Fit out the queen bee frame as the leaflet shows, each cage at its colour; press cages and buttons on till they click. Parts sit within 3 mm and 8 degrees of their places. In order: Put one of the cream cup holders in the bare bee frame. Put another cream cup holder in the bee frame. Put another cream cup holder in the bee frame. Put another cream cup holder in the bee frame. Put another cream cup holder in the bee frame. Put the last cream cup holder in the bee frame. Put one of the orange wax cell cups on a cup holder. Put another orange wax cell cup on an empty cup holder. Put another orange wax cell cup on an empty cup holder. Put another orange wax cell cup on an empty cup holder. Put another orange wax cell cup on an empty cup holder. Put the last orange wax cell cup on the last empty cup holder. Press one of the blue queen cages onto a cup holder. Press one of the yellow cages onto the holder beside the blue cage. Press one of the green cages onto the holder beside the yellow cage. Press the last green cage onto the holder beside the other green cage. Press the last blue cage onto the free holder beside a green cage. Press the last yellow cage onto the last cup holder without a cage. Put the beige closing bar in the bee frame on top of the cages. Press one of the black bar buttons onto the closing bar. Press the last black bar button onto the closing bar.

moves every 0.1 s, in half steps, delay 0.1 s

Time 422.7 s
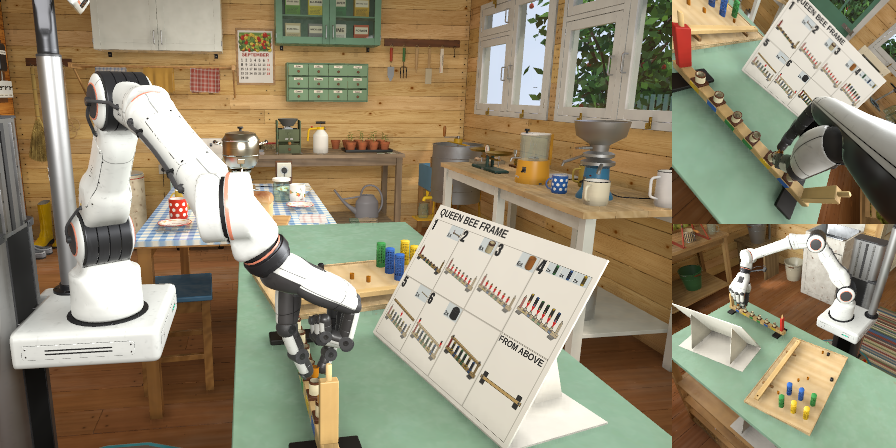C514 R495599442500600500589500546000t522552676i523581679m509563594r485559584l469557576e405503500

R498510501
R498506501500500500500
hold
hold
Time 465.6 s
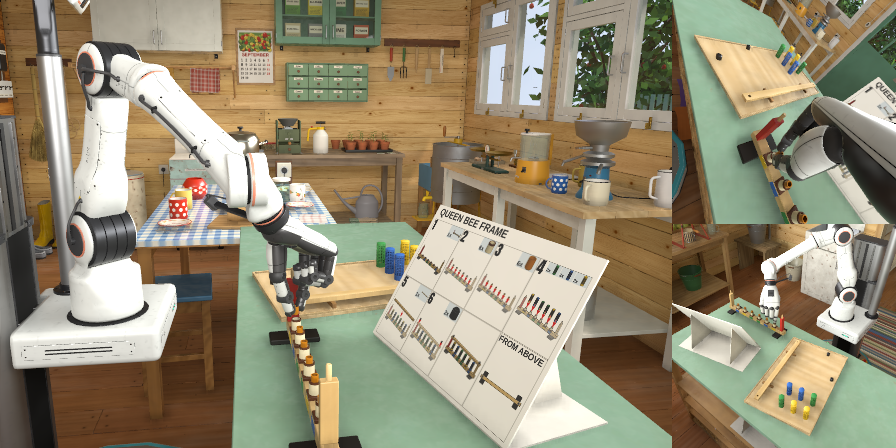C514 R483597500500600500564500577000t522551677i523579678m509563594r486559584l469558576e390488528

R498500501
R498500501
hold
R499506503498500501500
R499510503
R499514503
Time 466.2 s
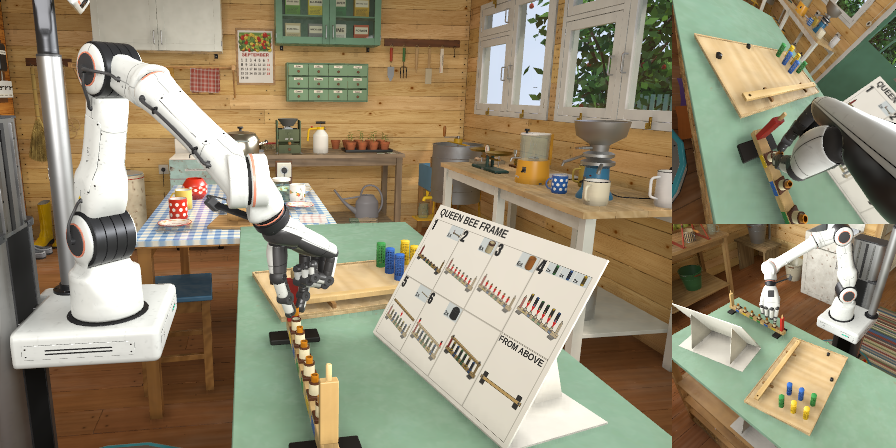C514 R483599500500600500564501577000t522551677i523579678m509563594r486559584l469558576e390489528

R498514501
R497510502t502507499
R497506502
hold
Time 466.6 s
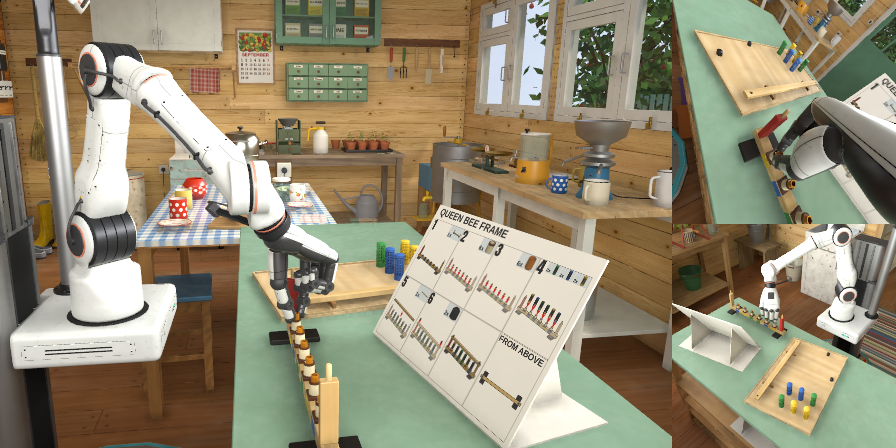C514 R483601500500600500564501577000t522551677i523579678m509563594r486559584l469558576e391489527

hold
hold
Rt500505498i500496499
Rt500501500i500499500
Rt500499500i500501500
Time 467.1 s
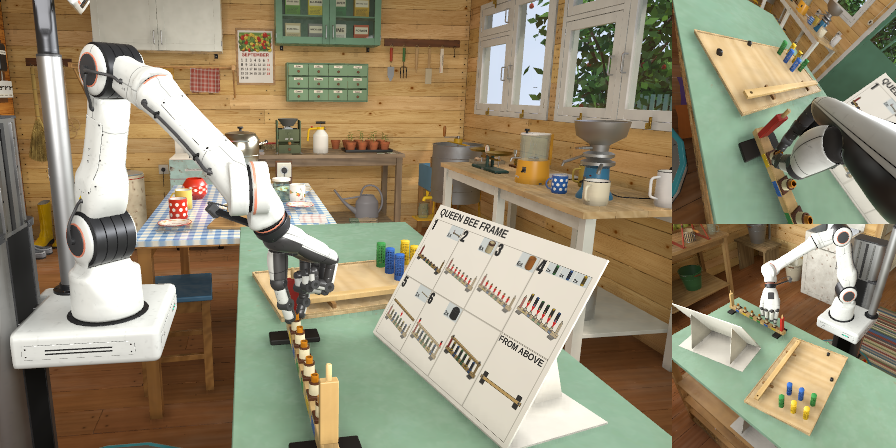C514 R483601500500600500564501577000t523551677i523580679m509563594r486559584l469558576e391489527

R498500501500502500500t500498500
Rt500498500i500502500
R498498501t500498500i499503500
R499486503t500495500i499508500m500500502r500499502l500499502
